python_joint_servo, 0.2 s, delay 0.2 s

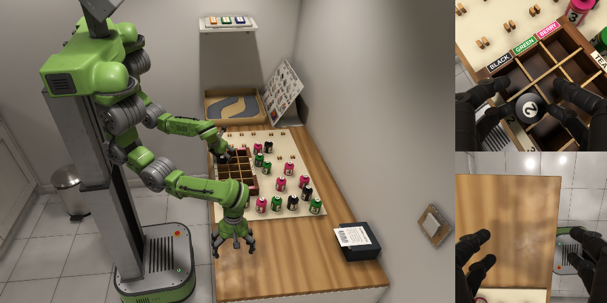R joints 42 -17 78 50 123 141 -96, 386 -491 130, -1 -5 -100, -100 3 0, 98, tips 18 -58 147, 18 56 147, -18 56 147, -18 -56 147. L joints -42 -29 75 57 105 126 -51, 442 45 93, 33 38 -86, 75 -67 0, 52, tips 18 34 147, 18 -33 146, -18 -29 144, -18 30 144. Torso joints 790. Base. Camera 277 -1020 992, 13 76 -63, 99 -17 0
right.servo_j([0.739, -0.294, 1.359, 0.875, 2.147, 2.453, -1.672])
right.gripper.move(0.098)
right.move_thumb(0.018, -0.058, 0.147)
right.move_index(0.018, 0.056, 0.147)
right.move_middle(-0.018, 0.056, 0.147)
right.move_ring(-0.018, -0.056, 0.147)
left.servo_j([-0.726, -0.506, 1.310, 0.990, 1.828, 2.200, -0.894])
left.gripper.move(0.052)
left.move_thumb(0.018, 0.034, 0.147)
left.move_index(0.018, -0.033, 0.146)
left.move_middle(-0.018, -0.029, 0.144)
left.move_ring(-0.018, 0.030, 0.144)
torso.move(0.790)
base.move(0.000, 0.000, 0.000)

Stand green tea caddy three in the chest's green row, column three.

right.servo_j([0.514, -0.149, 1.225, 0.857, 2.182, 2.312, -1.614])
right.gripper.move(0.072)
right.move_thumb(0.018, -0.047, 0.147)
right.move_index(0.018, 0.039, 0.147)
right.move_middle(-0.018, 0.039, 0.147)
right.move_ring(-0.018, -0.039, 0.147)
left.servo_j([-0.656, -0.537, 1.369, 1.015, 1.833, 2.220, -0.979])
left.gripper.move(0.054)
left.move_index(0.018, -0.035, 0.146)
left.move_middle(-0.018, -0.035, 0.146)
left.move_ring(-0.018, 0.035, 0.146)
base.move(0.000, 0.000, 0.001)
